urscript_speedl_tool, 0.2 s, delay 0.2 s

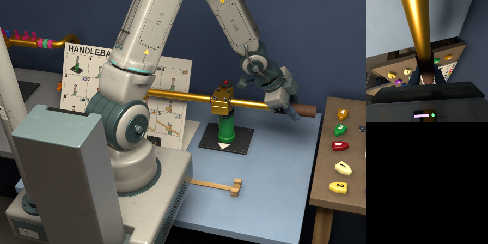R 254 893 1136, 54 84 8, 27 -26 93, 31. Base. Camera 1860, -4 63 78, 100 6 0

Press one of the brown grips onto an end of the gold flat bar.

speedl(in_tool([0.057, 0.010, -0.026, -0.01, 0.01, -0.04]), a=5)
rq_move(207)
set_base([-0.001, 0.000, -0.01])
